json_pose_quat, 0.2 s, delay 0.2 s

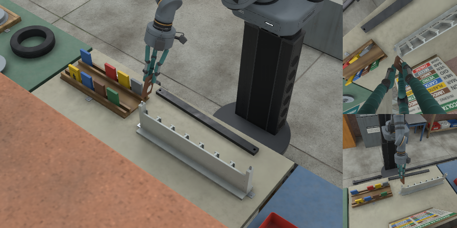R 647 -77 1037, 33 -4 -94, -16 98 -10, 19. Base. Camera 1601 862 2254, -52 -45 -73, -65 76 -2
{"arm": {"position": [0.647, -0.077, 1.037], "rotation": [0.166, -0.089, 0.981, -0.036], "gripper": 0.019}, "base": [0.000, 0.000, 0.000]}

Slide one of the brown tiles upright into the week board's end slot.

{"arm": {"rotation": [0.167, -0.089, 0.981, -0.036], "gripper": 0.013}, "base": [-0.001, 0.119, 0.002]}
